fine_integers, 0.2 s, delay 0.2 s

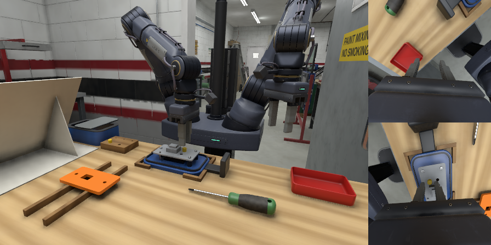R 416 24 960, 0 0 -100, 100 -8 0, 24. L 366 291 1032, 0 0 -100, -76 -64 0, 52. Base. Camera 982 274 1198, -88 -39 -28, -41 91 1
41586,2398,96002,23089,21245,-34,2400,36642,29141,103245,-28480,13247,29,5189,0,0,0

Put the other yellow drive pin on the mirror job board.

41650,2358,93566,23145,21287,20,2400,36669,29154,103233,-28484,13249,28,5189,-8,-3,-2
